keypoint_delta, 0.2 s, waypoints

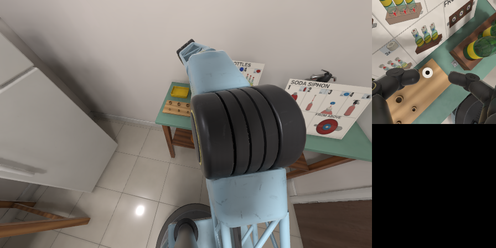R 142 503 591, 46 86 19, 56 -12 -82, 46, tips 0 -36 158, 30 122 159, 0 34 160, -30 124 158. Base. Head 83 55. Camera 675, 0 82 57, 100 0 0

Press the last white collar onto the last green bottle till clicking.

R500551499502498498497500505t500499500i500503497m500500500r500502498 B500500500 E499500
